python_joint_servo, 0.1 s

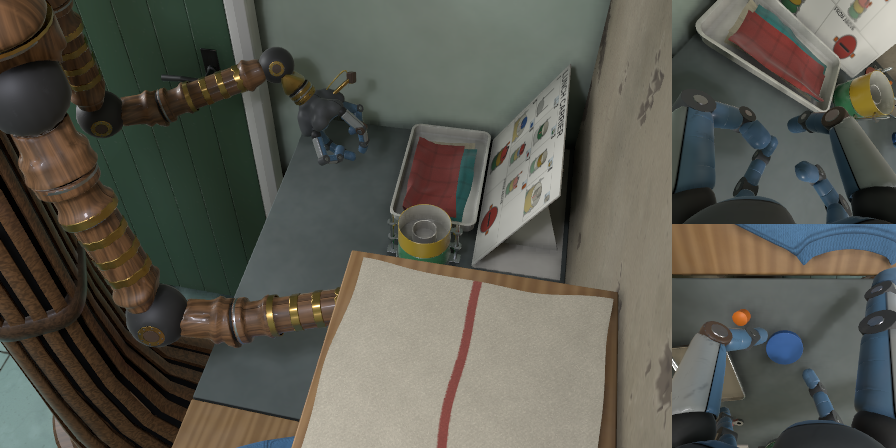R joints 71 14 -55 93 12 -100 -120, 555 -473 842, 0 0 -100, -26 96 0, 83, tips 0 -45 179, 140 0 163, 0 57 182, -146 0 157. L joints -30 -5 27 107 27 -68 138, 651 114 906, 52 -42 -74, 53 -52 67, 28, tips 0 20 172, 34 0 132, 0 -27 179, -34 0 132. Torso joints 541. Base. Camera 323 -1169 2155, 13 65 -75, 96 -27 -6
right.servo_j([1.245, 0.247, -0.957, 1.614, 0.205, -1.751, -2.103])
right.gripper.move(0.083)
right.move_thumb(0.000, -0.045, 0.179)
right.move_index(0.140, 0.000, 0.163)
right.move_middle(0.000, 0.057, 0.182)
right.move_ring(-0.146, 0.000, 0.157)
left.servo_j([-0.526, -0.084, 0.473, 1.860, 0.472, -1.180, 2.408])
left.gripper.move(0.028)
left.move_thumb(0.000, 0.020, 0.172)
left.move_index(0.034, 0.000, 0.132)
left.move_middle(0.000, -0.027, 0.179)
left.move_ring(-0.034, 0.000, 0.132)
torso.move(0.541)
base.move(0.000, 0.000, 0.000)

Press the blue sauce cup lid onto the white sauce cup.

right.servo_j([1.243, 0.249, -0.956, 1.617, 0.205, -1.755, -2.101])
right.gripper.move(0.072)
right.move_thumb(0.000, -0.046, 0.179)
right.move_index(0.146, 0.000, 0.157)
right.move_middle(0.000, 0.046, 0.179)
right.move_ring(-0.145, 0.000, 0.157)
left.servo_j([-0.526, -0.084, 0.473, 1.859, 0.472, -1.179, 2.407])
left.gripper.move(0.027)
left.move_thumb(0.000, 0.020, 0.171)
left.move_middle(0.000, -0.027, 0.180)
left.move_ring(-0.035, 0.000, 0.132)
